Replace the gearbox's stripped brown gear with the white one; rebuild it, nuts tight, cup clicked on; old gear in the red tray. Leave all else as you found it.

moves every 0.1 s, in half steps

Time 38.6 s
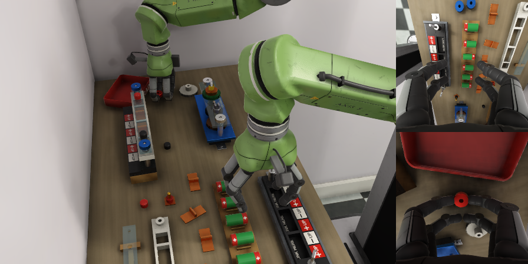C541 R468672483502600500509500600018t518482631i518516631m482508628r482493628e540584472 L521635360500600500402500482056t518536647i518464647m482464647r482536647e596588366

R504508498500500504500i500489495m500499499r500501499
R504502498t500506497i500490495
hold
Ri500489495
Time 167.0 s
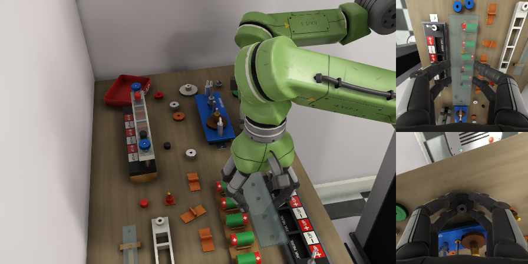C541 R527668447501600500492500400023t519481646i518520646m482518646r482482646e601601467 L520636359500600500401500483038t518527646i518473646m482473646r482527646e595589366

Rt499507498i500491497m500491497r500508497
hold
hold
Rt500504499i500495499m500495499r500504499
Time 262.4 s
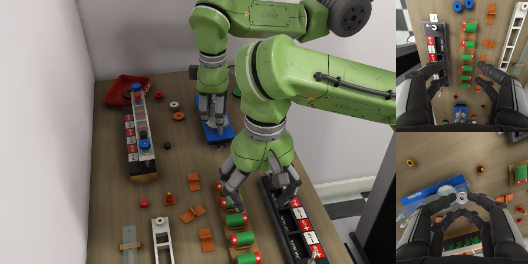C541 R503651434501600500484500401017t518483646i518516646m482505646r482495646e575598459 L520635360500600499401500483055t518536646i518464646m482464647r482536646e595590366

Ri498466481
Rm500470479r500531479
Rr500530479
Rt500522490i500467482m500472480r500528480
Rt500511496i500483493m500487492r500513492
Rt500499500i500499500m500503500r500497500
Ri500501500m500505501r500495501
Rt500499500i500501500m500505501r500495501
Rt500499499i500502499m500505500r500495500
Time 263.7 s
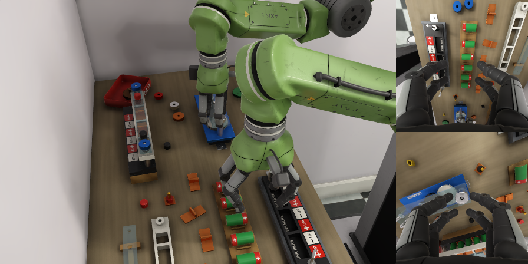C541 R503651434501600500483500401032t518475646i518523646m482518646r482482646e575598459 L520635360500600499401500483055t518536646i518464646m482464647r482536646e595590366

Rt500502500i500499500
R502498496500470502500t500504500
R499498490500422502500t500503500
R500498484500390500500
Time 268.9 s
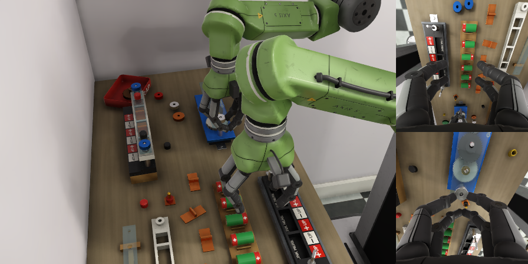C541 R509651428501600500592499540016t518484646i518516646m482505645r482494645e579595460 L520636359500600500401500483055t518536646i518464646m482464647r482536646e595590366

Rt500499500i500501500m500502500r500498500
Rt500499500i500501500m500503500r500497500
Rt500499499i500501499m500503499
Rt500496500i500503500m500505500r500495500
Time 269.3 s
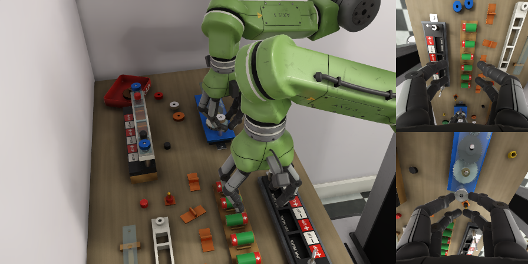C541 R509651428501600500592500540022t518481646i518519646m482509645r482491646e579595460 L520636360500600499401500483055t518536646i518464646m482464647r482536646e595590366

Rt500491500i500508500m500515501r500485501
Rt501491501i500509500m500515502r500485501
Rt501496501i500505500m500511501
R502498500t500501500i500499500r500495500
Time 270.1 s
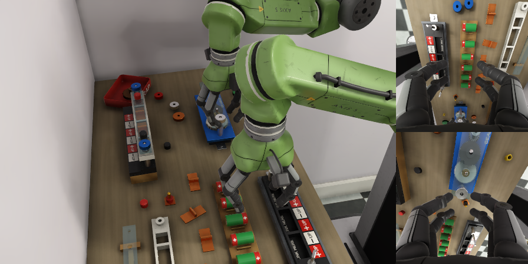C541 R509646429500600500591501541032t518476647i518524647m482524647r482476646e579594460 L520636360500600499401500483055t518536646i518464646m482464647r482536646e595590366

R497458506500512500500
R489472509502530500500
R474486519500556500500
R463494530500582500500
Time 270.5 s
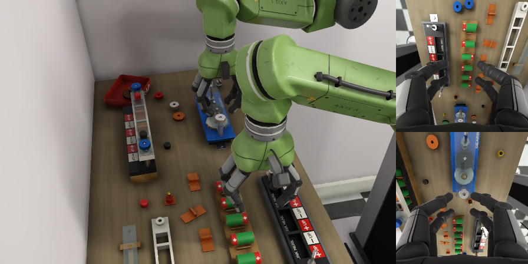C541 R505641432499600500599501514032t518476647i518524647m482524647r482476646e577593459 L520635360500600499401500483055t518536646i518464646m482464647r482536646e595590366

R452500543500598500500
R445504554500604500500
R442508560500604500500
R442512564500604500500
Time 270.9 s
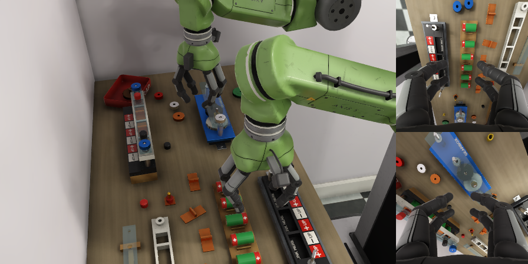C541 R493642443500600500583500444032t518476647i518524647m482524647r482476646e568594459 L520636360500600499401500483055t518536646i518464646m482464647r482536646e595590366

R444516568500604500500
R447518570500606502500
R451522569500606502500
R452524569500606502500
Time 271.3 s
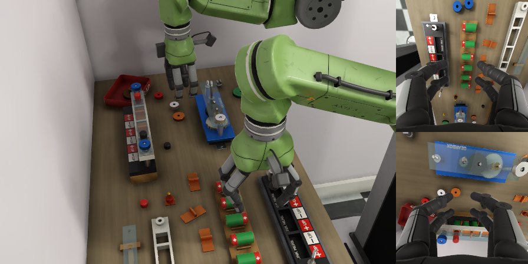C541 R482647457500600500522500403032t518476647i518524647m482524647r482476646e560594462 L520635360500600499401500483055t518536646i518464646m482464647r482536646e595590366

R458528568500604500500
R462532568500604500500
R470538561502604502500
R477540552502602502500
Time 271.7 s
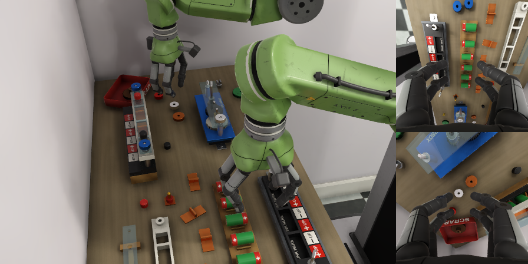C541 R474654470500600500451500413032t518476647i518524647m482524647r482476646e552592466 L520635360500600499401500483055t518536646i518464646m482464647r482536646e595590366

R486540538500582502500
R494536523500556502500
R501532510500530502500
R502526502
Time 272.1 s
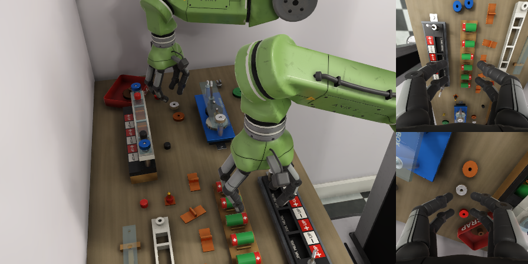C541 R473662475500600500424500435032t518476647i518524647m482524647r482476646e550592468 L520635360500600499401500483055t518536646i518464646m482464647r482536646e595590366

R502514500
hold
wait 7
R502498498
hold
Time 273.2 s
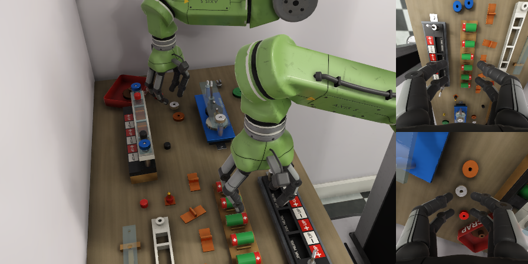C541 R473663474499600500424499435032t518476647i518524647m482524647r482476646e550592468 L520635360500600499401500483055t518536646i518464646m482464647r482536646e595590366

hold
hold
R504508498
R506518497500502500500
R506526497
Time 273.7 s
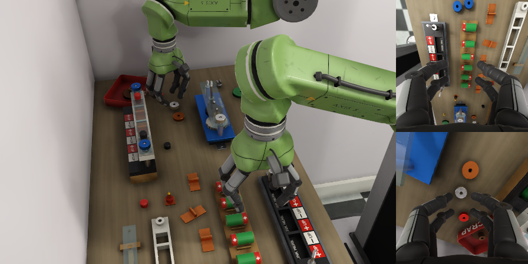C541 R473665474500600500424500435032t518476647i518524647m482524647r482476646e550592468 L520635360500600499401500483055t518536646i518464646m482464647r482536646e595590366

R502528500
R502518500
R502506500
hold
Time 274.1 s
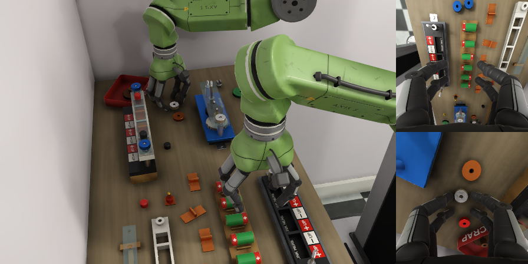C541 R473669474499600500423500436032t518476647i518524647m482524647r482476646e549592468 L520636360500600499401500483055t518536646i518464646m482464647r482536646e595590366

hold
Rt500503500i500497500m500497500r500502500
Rt500509500i500492500m500492500r500508500
Rt500502499i500497499m500497499r500503499
Rt500505499i500492498m500492498r500508498
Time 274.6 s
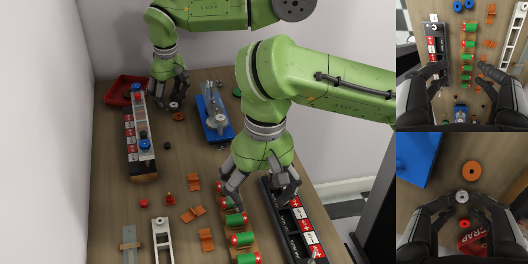C541 R473669474499600500423500436022t518482647i518520647m482519647r482481646e549592468 L520635360500600499401500483055t518536646i518464646m482464647r482536646e595590366

Rt500501500i500499500m500496500r500503500
Rt500499501i500501501r500503501
Rm500498501r500502501
Rt500502500i500498500m500499500r500501500
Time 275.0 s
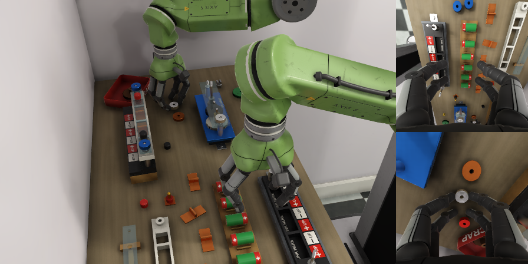C541 R473669474499600500423500436023t518480647i518520647m482515646r482485646e549592468 L520635360500600499401500483055t518536646i518464646m482464647r482536646e595590366

Rt500507498i500491498m500493498r500506498
Rt500511496i500486495m500488495r500512495
Rt500511496i500484494m500487494r500513495
R502490500t500512496i500484494m500490496
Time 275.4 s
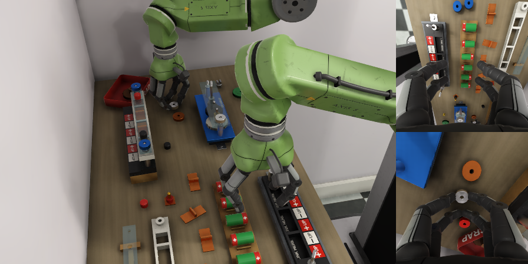C541 R473669474499600500423500436018t518483646i518517646m482506643r482493643e549592468 L520635360500600499401500483055t518536646i518464646m482464647r482536646e595590366

R502478500500496500500t500511496m500494498
R508452499500482500500
R520428498500464500500
R542412498502448500500
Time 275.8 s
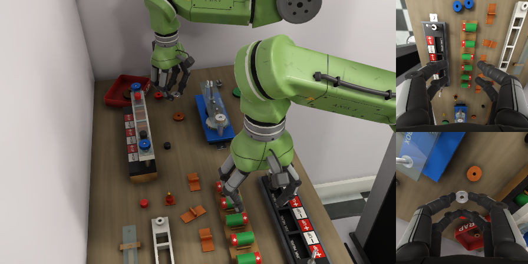C541 R475658474499600500435499424018t518483646i518517646m482505643r482493643e552593467 L520636360500600499401500483055t518536646i518464646m482464647r482536646e595590366

R564408498502438500500
R580418498500432498500
R584436500500434498500
R570470499500440498500
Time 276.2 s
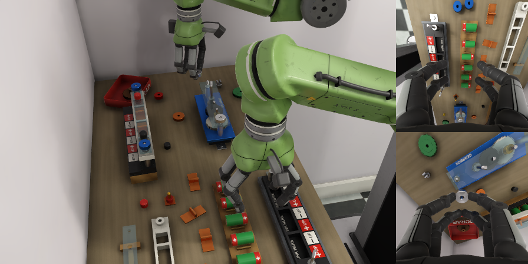C541 R491643474498600500475500403018t518483646i518517646m482505643r482493643e565595466 L520635360500600499401500483055t518536646i518464646m482464647r482536646e595590366

R550498497502450498500
R526516497502470498500
R508520499
R500514500
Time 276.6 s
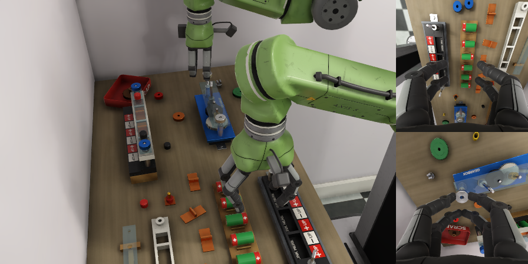C541 R495646473499600500493500400018t518483646i518517646m482505643r482493643e571597466 L520636360500600499401500483055t518536646i518464646m482464647r482536646e595590366

hold
hold
hold
R504498500
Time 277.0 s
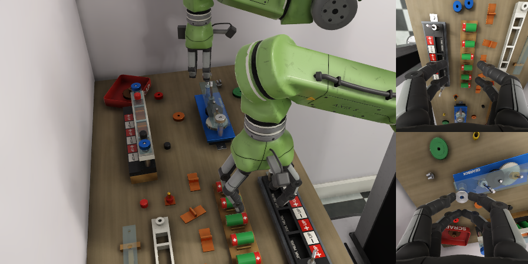C541 R495646473499600501493500400018t518483646i518517646m482505643r482493643e571597466 L520635360500600499401500483055t518536646i518464646m482464647r482536646e595590366

hold
hold
hold
R502502502
R504506502
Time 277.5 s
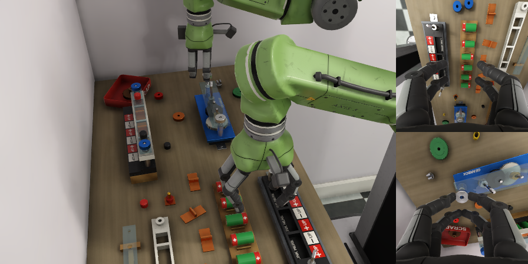C541 R495647474499600501493501400018t518483646i518517646m482505643r482493643e571597466 L520636360500600499401500483055t518536646i518464646m482464647r482536646e595590366

R504512502
R502512500
R502508500
hold
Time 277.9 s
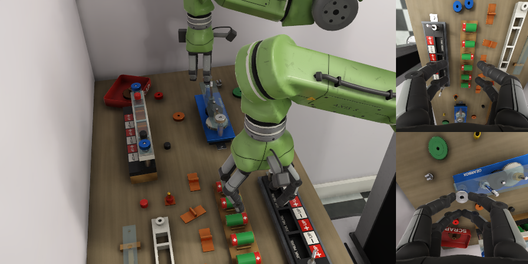C541 R495649474499600501493500400018t518483646i518517646m482505643r482493643e572597466 L520635360500600499401500483055t518536646i518464646m482464647r482536646e595590366

R502500500
hold
hold
R502504500
R502508500
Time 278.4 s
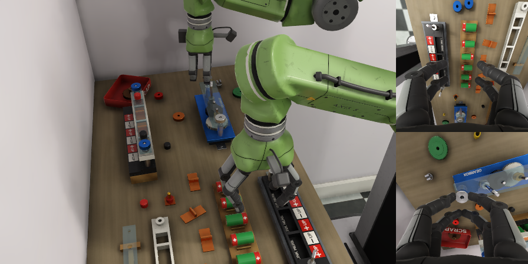C541 R495649474499600500493500400018t518483646i518517646m482505643r482493643e572597466 L520635360500600499401500483055t518536646i518464646m482464647r482536646e595590366

R502508500
hold
hold
R505500508500548500500t500512496i500482493m500493497r500507497
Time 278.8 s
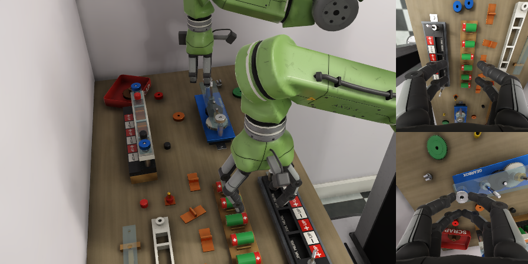C541 R495650473499600500493500400018t518484646i518518646m482505643r482493643e572597466 L520635360500600499401500483055t518536646i518464646m482464647r482536646e595590366

R508500515498596500500t500513495i500481492m500492496r500508496
R510500517498620500500r500509496
R514498515500622500500m500492496
R517498510500622500500
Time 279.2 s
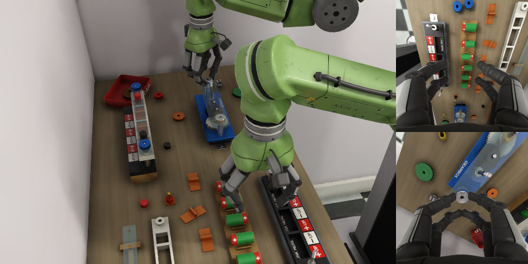C541 R497650476500600500427500432017t518484646i518518646m482505643r482493643e573598466 L520636360500600499401500483055t518536646i518464646m482464647r482536646e595590366

R519500508500622500500
R520500504500622500500
R520498500500624500500
R520498496500624500500
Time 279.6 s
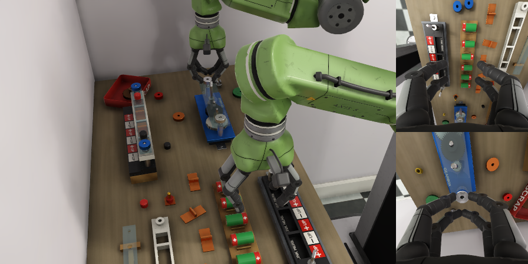C541 R500650477500600500401500511017t518484646i518518646m482505643r482493643e576600466 L520635360500600499401500483055t518536646i518464646m482464647r482536646e595590366

R518500494500614500500
R512498495500574500500
R506498497500530500500
hold
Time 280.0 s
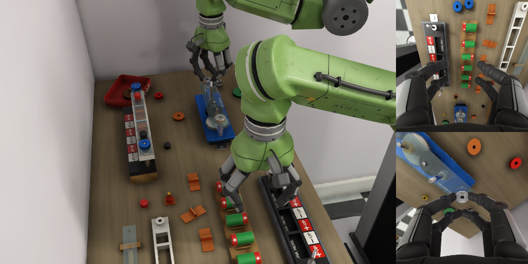C541 R503650476500600501421500561017t518484646i518517646m482505643r482493643e578600466 L520636360500600499401500483055t518536646i518464646m482464647r482536646e595590366

hold
R502498502500498500500t500510496i500485495m500494497r500506497
R500498502500488500500t500503499i500495499m500498499r500502499
R494500505500450500500t500499500i500501500m500501500r500499500
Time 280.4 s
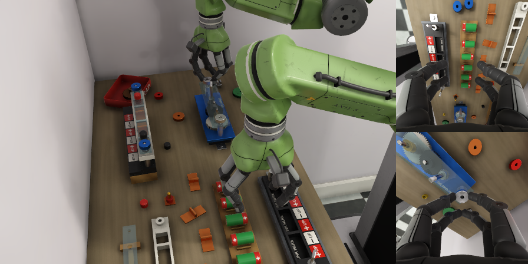C541 R502650477500600500417500556019t518483647i518518647m482506643r482493643e578600466 L520635360500600499401500483055t518536646i518464646m482464647r482536646e595590366

R489500507500408500500t500499500i500501500m500501500r500499500
R484498506500384500500t500499500i500502500m500502500r500498500
R482498502500378500500t500498500i500502500m500502500r500498500
R482498498500378500500t500496500i500504500m500507501r500493501
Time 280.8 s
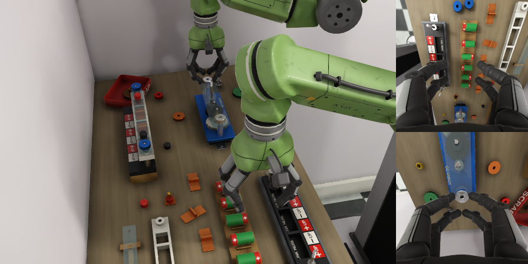C541 R499650478500600500402500479024t518481647i518521647m482508643r482491643e575599466 L520635360500600499401500483055t518536646i518464646m482464647r482536646e595590366

R483498494500378500500t500496500m500511502r500490502
R487498489500378502500t500498500i500501500m500512503r500490503
R490498485500378502500m500509502r500493502
R494498482500380500500r500495501
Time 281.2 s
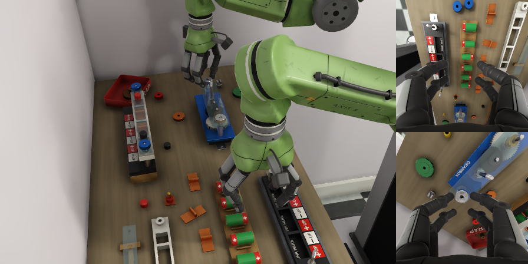C541 R496650475499600500452500412029t518478647i518523647m482520646r482480646e572598466 L520635360500600499401500483055t518536646i518464646m482464647r482536646e595590366

R496498484500386500500
R497498490500426500500
R500500496500470500500
Rm500501501
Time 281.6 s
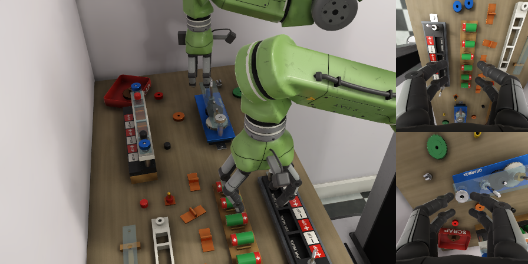C541 R495650473500600500494500400029t518478647i518523647m482521646r482478646e571597466 L520635360500600499401500483055t518536646i518464646m482464647r482536646e595590366

hold
Rt500504499i500497499m500498500r500502500
R504498500500502500500t500506500i500494500m500494500r500504501
R504498500500504500500
R502498500500506500500t500504500i500495500r500505500
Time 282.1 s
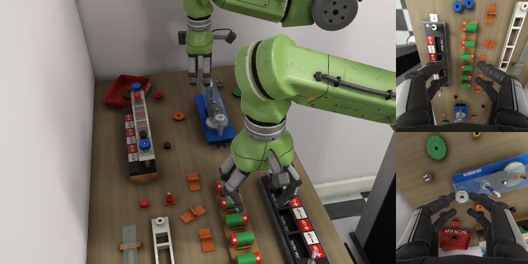C541 R495650473500600500492500400022t518481647i518519647m482517647r482481647e571597466 L520635360500600499401500483055t518536646i518464646m482464647r482536646e595590366

R502498502500508500500t500503498i500496498m500496498r500504498
R502500502500506500500t500508497i500489496m500490496r500510496
R502500502500512500500t500513495i500482493m500484493r500515494
R505498506500544500500t500513495i500481492m500486494r500513494
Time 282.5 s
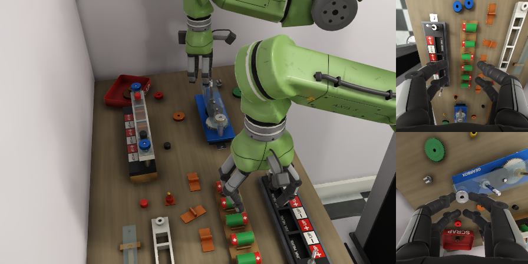C541 R495650474500600500483500401019t518483646i518518646m482506642r482493643e571597466 L520635360500600499401500483055t518536646i518464646m482464647r482536646e595590366

R507498511500582502500t500514495i500480492m500490496r500510496
R509498513500602500500
R511498513500604500500
R513498511500606500500
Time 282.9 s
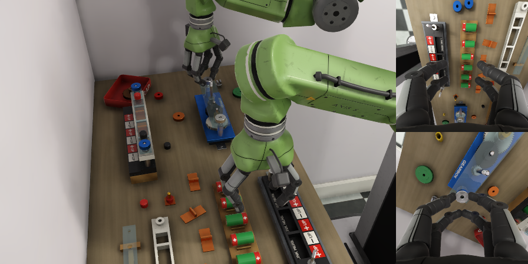C541 R497650477500600500424500435019t518483647i518518646m482505642r482493643e573598466 L520635360500600499401500483055t518536646i518464646m482464647r482536646e595590366

R515498509500606500500
R517498506500606500500t500512495i500482493m500495498r500505498
R518498502500606500500i500483494
R518498500500606500500t500511496i500484495m500496499r500504499
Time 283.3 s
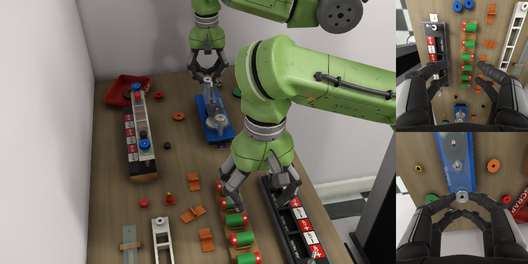C541 R500650478500600500400500505019t518483647i518518647m482505643r482493643e575599466 L520635360500600499401500483055t518536646i518464646m482464647r482536646e595590366

R518498498500604500500m500497499
R516498494500606500500i500485494r500503499
R515500492500600500500t500510496i500486495m500498499r500502499
R510500495500564500500t500508497i500489496m500501500r500499500
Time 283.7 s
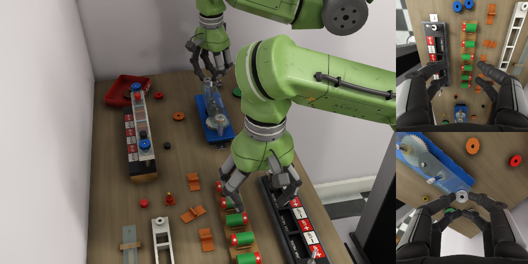C541 R503650476500600500427500568019t518483647i518518647m482506643r482493643e578600466 L520635360500600499401500483055t518536646i518464646m482464647r482536646e595590366

R506500497500526500500t500507498i500490497m500502501
Ri500491497r500498501
Rt500508497i500489496m500499500r500501500
Rt500507497i500492497m500499499
R502498502500496500500t500502499i500497499r500501499
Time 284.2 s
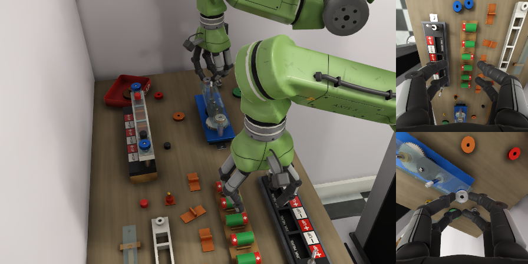C541 R503650476500600500431500572019t518483647i518518647m482507644r482492644e578600466 L520636360500600499401500483055t518536646i518464646m482464647r482536646e595590366

R500498502500488500500t500499500i500501500m500501500r500499500
R496498504500454500500t500498500i500501500m500502500r500498500
R491500507500418502500t500498500i500502500m500503500r500497500
R487500507500398502500t500497500i500502500m500504500r500497500
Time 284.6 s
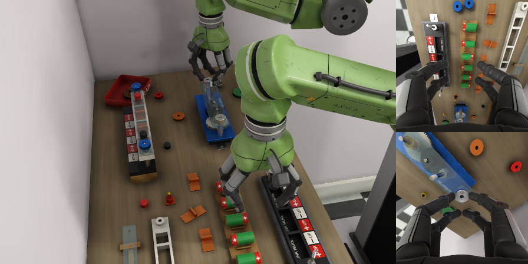C541 R502650477500600500412500548023t518481647i518520647m482508643r482490644e578600466 L520635360500600499401500483055t518536646i518464646m482464647r482536646e595590366

R484498504500394500500t500496500i500504500m500508501r500493501
R484498502500392500500t500498500i500502500m500510502r500491502
R486498497500392500500m500509503r500492503
R487498495500392500500m500507502r500494502
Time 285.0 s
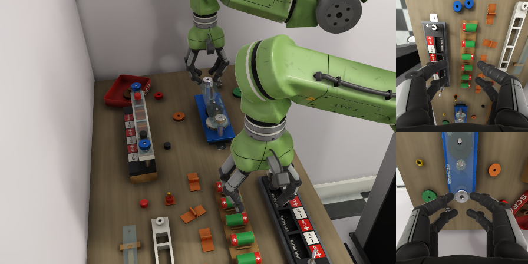C541 R499650478500600500403500474029t518478647i518523647m482518645r482482645e574599466 L520636360500600499401500483055t518536646i518464646m482464647r482536646e595590366

R487498491500392500500r500496501
R489498489500392500500
R493498487500394502500
R494498484500394502500m500501501
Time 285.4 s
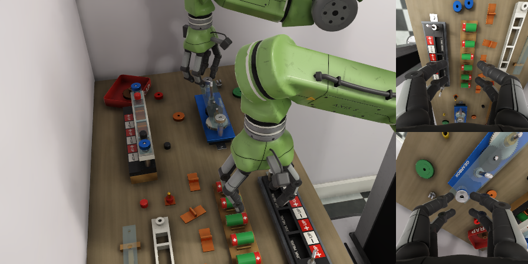C541 R496650475500600500448500415029t518478647i518523647m482521646r482478646e572598466 L520635360500600499401500483055t518536646i518464646m482464647r482536646e595590366

R496500484500400500500
R499498490500434500500
hold
hold
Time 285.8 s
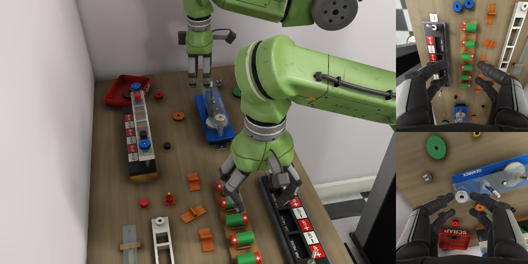C541 R495650473500600500493500400029t518478647i518523647m482522647r482478646e572597466 L520636360500600499401500483055t518536646i518464646m482464647r482536646e595590366

R502500500500500500500
hold
Rt500503500i500496500m500496500r500502501
R502498500500502500500t500506500i500494500m500494500r500504501
R502498502500504500500r500505500
